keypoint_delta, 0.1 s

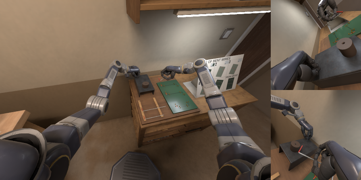R 217 461 524, -39 92 0, -63 -26 73, 0, tips 18 38 106, 21 52 108, 7 45 63, -10 43 56, -22 42 51. L 17 525 611, 26 95 16, -83 30 -46, 0, tips 15 -49 121, 22 -54 127, 4 -50 124, -12 -51 122, -27 -53 109. Base. Camera 624, 0 75 66, 100 0 0

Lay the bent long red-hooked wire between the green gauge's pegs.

R519526523522506493527512498t501506497i500494496m500500500r500500500l501499501 L502521499496501492496502492t501499499i498510497m500503500r500499500l500500500
